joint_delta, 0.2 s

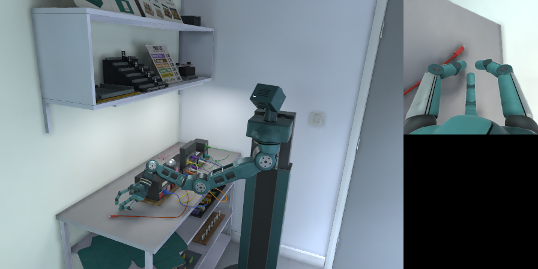R joints 72 56 57 39 -93 40, 386 -632 887, 40 -66 -63, -58 -72 39, 21, tips 0 -19 152, 16 9 152, -16 9 153. Torso joints 520. Base. Camera 1421 218 1671, -88 -36 -30, -39 92 4

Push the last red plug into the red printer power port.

R491509473497516495499t500500500i500500500m500500499 B500500500
